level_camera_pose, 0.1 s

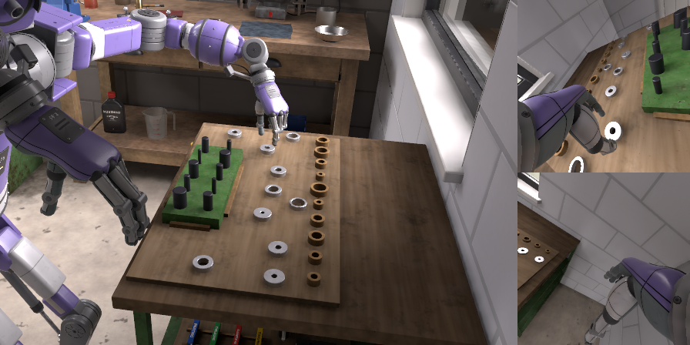R -178 365 498, 0 100 0, 97 0 -22, 96, tips 15 -12 123, 21 106 124, 4 106 125, -13 107 122. L 53 632 1245, 0 100 0, -54 0 84, 32, tips 15 -14 124, 15 -79 126, 6 -43 74, -10 -40 66. Base. Camera 690, 2 51 86, 100 -4 0
R456591375500600500597500478096t500500500i500500500m500500500r500500500 L513658561500600500446500584032t500500500i500500500m500500500r500500500 B500500500

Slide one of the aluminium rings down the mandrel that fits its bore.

L513659561500600500446500584032m500500499r500500499
